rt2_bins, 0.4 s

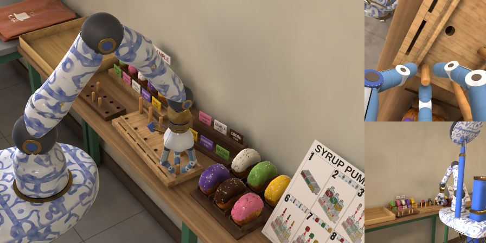R 433 -119 54, 1 1 -100, 100 -6 0, 24, tips 0 -20 147, 17 10 146, -17 10 147. Base. Camera -320 -1092 1170, 49 62 -61, 80 -60 3

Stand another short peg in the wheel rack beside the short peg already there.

0 127 140 173 128 128 128 211 128 128 128 128 128 128 128 128 128 128 128 128
